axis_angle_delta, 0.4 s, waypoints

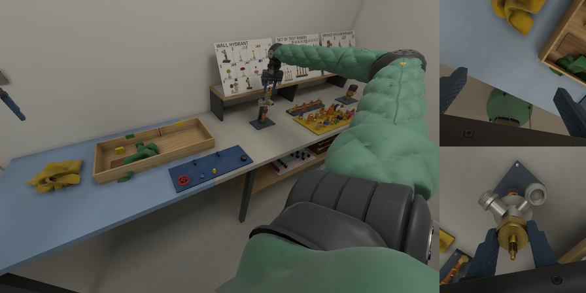R 634 -917 1006, 0 0 -100, 79 62 0, 35. L 857 158 1147, 0 0 -100, 0 -100 0, 110. Head -42 41. Camera 125 -62 1410, 56 -50 -66, -67 -74 0

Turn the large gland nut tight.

right position: 0.0 0.0 0.0; rotation: 0.00 0.00 -1.00 39.3; gripper: 2.6
left position: 0.0 0.0 0.0; rotation: 0.71 -0.59 -0.40 0.1
